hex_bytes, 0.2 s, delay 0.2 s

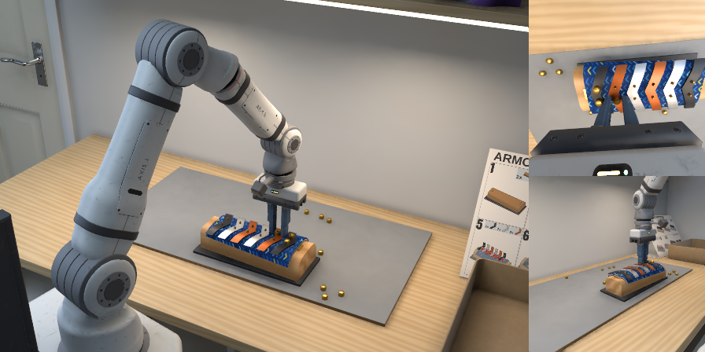R 42 797 1238, 0 100 0, -89 0 45, 19. Camera 896, 1 47 88, 100 -1 0

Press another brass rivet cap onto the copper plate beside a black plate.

89061E7C9800800800C66
